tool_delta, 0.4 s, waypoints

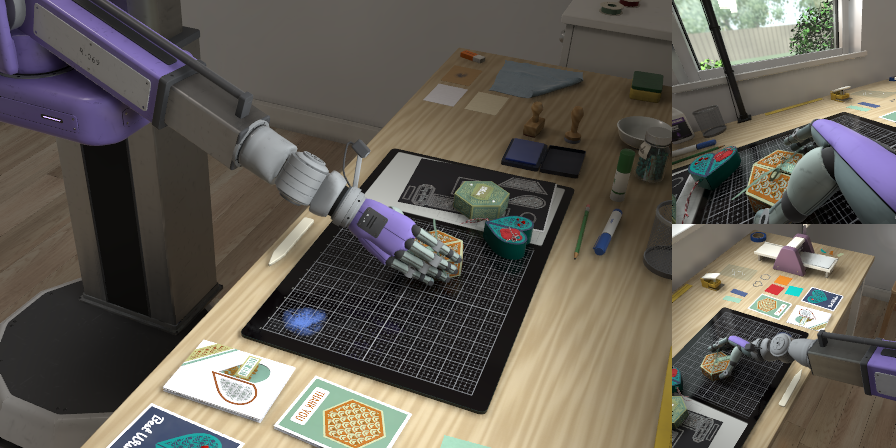R 166 736 1051, 73 62 28, 45 -14 -88, 92, tips 15 -5 123, 21 101 120, 4 103 123, -12 102 119, -28 100 99. Camera 777, 1 55 83, 100 -2 0

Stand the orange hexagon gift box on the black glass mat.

R499500511500500500501t500498499i500499500m500498500r500500500l500499501
